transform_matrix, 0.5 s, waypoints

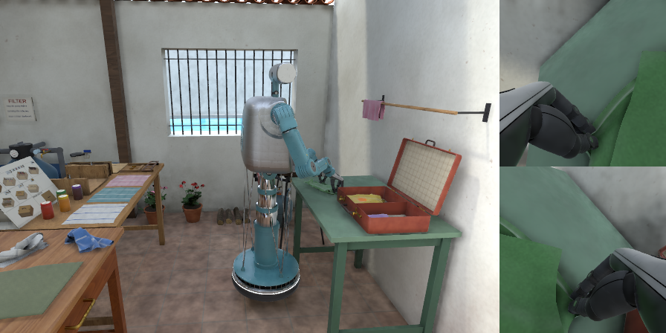R 434 -54 19, 1 0 -100, 99 14 1, 0, tips 15 39 125, 20 52 126, 2 49 126. L 415 148 18, 0 0 -100, -99 -13 0, 0, tips 15 -36 125, 21 -51 126, 3 -49 126. Base. Camera -273 -1755 682, 9 96 -27, 100 -9 0
right matrix: -0.144 0.990 0.009 0.434 0.990 0.144 0.004 -0.054 0.002 0.009 -1.000 0.019; gripper: 0.000; thumb: 0.015 0.039 0.125; index: 0.020 0.052 0.126; middle: 0.002 0.049 0.126
left matrix: 0.134 -0.991 0.002 0.415 -0.991 -0.134 -0.003 0.148 0.003 -0.001 -1.000 0.018; gripper: 0.000; thumb: 0.015 -0.036 0.125; index: 0.021 -0.051 0.126; middle: 0.003 -0.049 0.126
base: 0.000 0.000 0.000

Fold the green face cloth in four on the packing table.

right matrix: -0.135 0.991 -0.005 0.433 0.991 0.135 -0.004 -0.055 -0.004 -0.005 -1.000 0.033; thumb: 0.018 0.070 0.111; index: 0.019 0.032 0.117; middle: 0.005 0.038 0.120
left matrix: 0.135 -0.991 -0.001 0.415 -0.991 -0.135 -0.002 0.149 0.002 0.001 -1.000 0.034; thumb: 0.018 -0.066 0.112; index: 0.019 -0.031 0.116; middle: 0.005 -0.040 0.121
